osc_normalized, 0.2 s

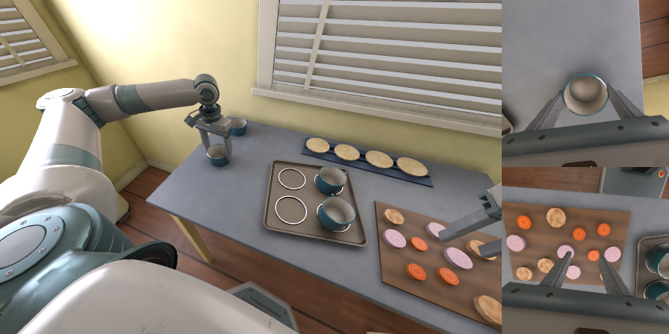R 460 -337 110, 0 0 -100, 0 100 0, 62. L 517 382 38, 0 0 -100, 0 100 0, 91. Base. Camera 126 36 504, 61 31 -73, 45 -89 0

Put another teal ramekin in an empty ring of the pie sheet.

[0.000, 0.000, 0.000, 0.000, 0.000, 0.000, 0.03, 0.005, 0.000, 0.006, 0.000, 0.000, 0.000, -0.34, 0.000, 0.000, 0.000]
